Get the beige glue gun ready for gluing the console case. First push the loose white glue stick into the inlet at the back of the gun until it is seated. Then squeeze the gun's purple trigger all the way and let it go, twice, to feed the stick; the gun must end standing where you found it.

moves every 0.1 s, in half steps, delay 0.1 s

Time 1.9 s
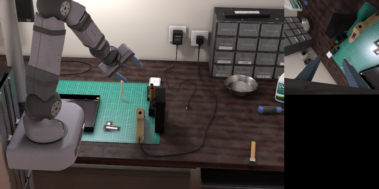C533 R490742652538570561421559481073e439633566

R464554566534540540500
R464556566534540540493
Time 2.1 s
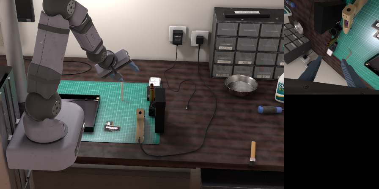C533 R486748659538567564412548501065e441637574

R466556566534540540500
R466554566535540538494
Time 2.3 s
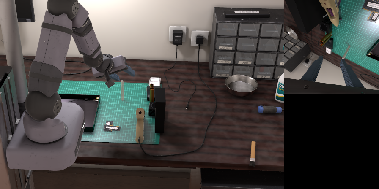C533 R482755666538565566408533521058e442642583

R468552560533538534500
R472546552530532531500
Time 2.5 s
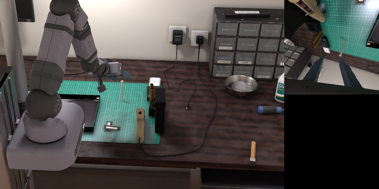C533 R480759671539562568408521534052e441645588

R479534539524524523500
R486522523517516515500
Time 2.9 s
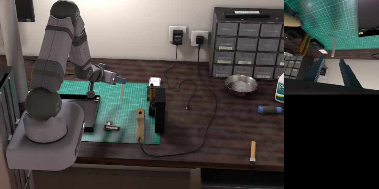C533 R476766679542558570414501551052e439654598

R500502500500498500497
hold
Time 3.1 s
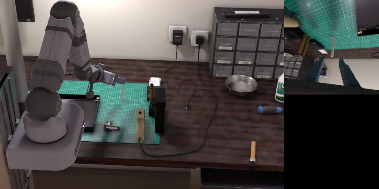C533 R475766679542557571414500551049e439655599

R500498500
hold
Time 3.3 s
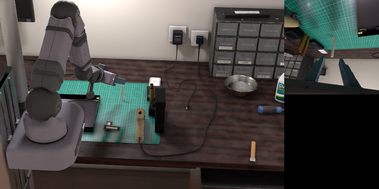C533 R476766679542557571414500551049e439655599

R500500500
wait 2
R501502502500500500494
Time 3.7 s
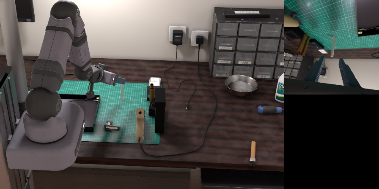C533 R476766679542557571414500551049e439655599

R506510510
R510522520500502500489
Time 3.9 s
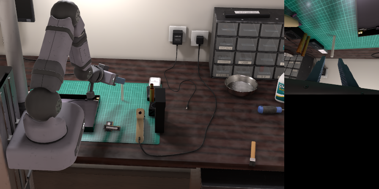C533 R476767680542557571414500551043e439656600

R516532528
R518534534500500500497
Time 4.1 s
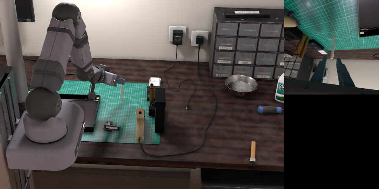C533 R477770682542557570414500551032e440657601

R515524526
R508512514
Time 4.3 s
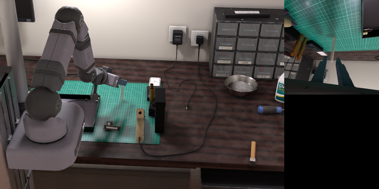C533 R480774686542557570414500551029e442663605

R502504506
R501502502
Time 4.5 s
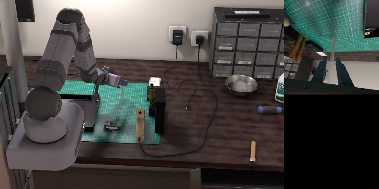C533 R480774687542557570414500551029e442664605

hold
R500500500501500502472
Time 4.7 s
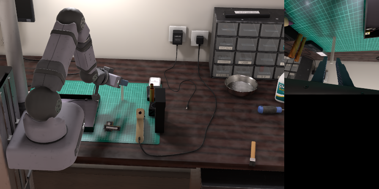C533 R480774687542557570414500551029e442664605

hold
hold
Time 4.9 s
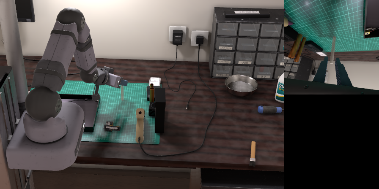C533 R480774687542557571414499551010e442664605

hold
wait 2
R501494493498502501500
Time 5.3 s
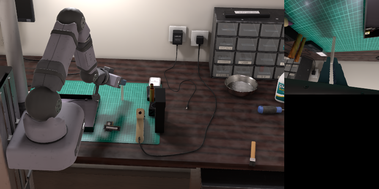C533 R480774687542557571414499551009e442664605

R505486485500506504500
R510476470501514508500
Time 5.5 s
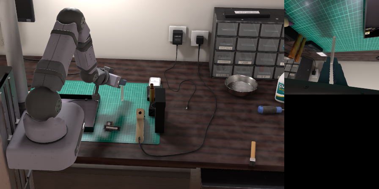C533 R480774686542558570414499552009e442663605

R514470455503524514500
R516468444504530516500
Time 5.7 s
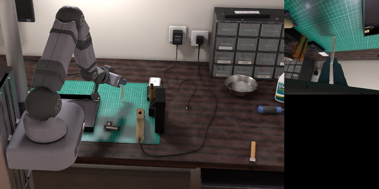C533 R481771683543559568417497556009e442660603

R518468439505532517500
R518466437506532519500
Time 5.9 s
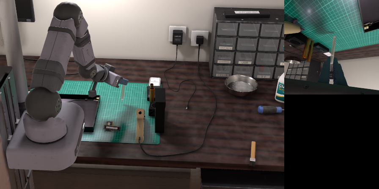C533 R483768677547560564424491564009e441656599

R520464438508532519500
R518464439509532516500
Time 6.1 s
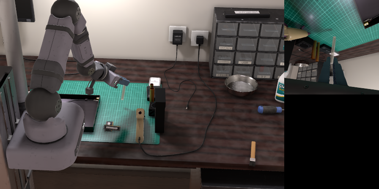C533 R485763669551563559436482575009e440648592

R518464439510532515500
R519464440510532515500
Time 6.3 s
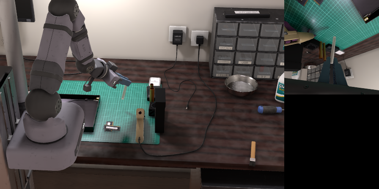C533 R487759662554564555446476581009e439644587

R518464443510532515500
R516466444512532514500
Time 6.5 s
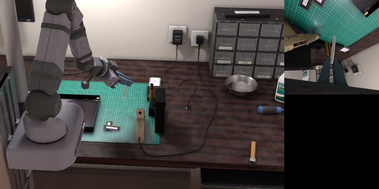C533 R489756657556565552455471584009e438642585

R516470444512532514500
R517472446515532516500
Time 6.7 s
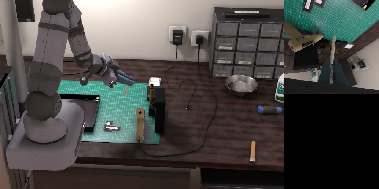C533 R491751650559566547471463588009e437637577

R517474446515530516500
R515476446514530514500
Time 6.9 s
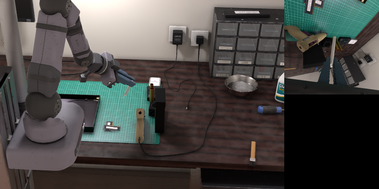C533 R492749645560566545481458589009e436636574

R514478449514532514500
R514484449514532514500
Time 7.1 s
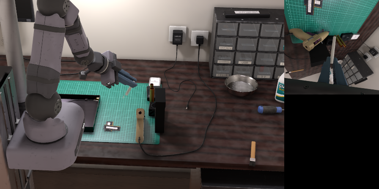C533 R494745638562567541496451587009e435633567

R514488449514530514500
R512490450514530514500
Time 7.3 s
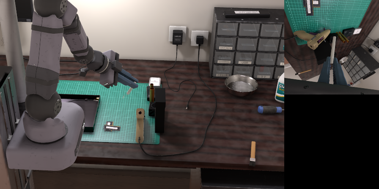C533 R495744634562568538506447585009e435632565

R510494451514532514500
R509500453514532514500
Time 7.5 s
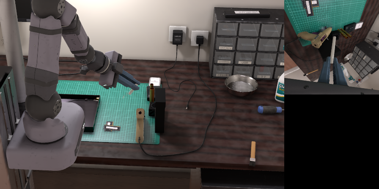C533 R497742627563570534522442579009e433631560

R509504453513532516500
R508510451511532517500
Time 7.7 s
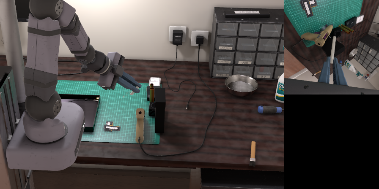C533 R498742623563571531531440574009e433631559

R506514452510532515500
R505520455510532513500
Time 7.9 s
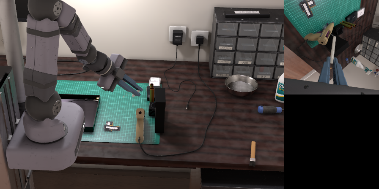C533 R499743618562574527544439566009e433630556

R504526457508532514500
R502532458507532517500
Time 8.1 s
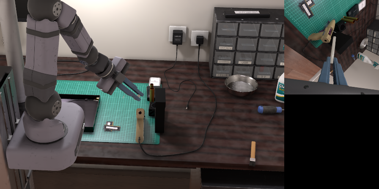C533 R499746611561577521557440556009e433630556

R501538459505532517500
R501538465503528514500
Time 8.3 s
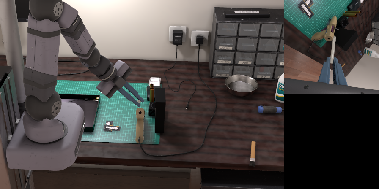C533 R499750607558580515567443547009e435631558

R501534476503522512500
R500524489501514508500
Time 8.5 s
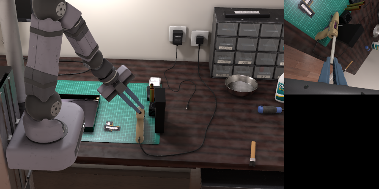C533 R499753604556582512573445540009e436631559

R499514498
R499506503500502500500
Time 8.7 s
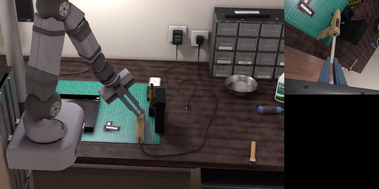C533 R499756602553584509577447536009e438632561

hold
hold
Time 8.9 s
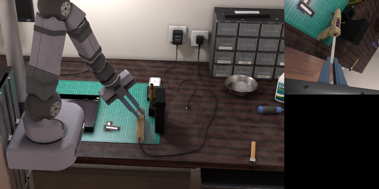C533 R499757603553584508578447535009e438632562

hold
R501500502
R500502506
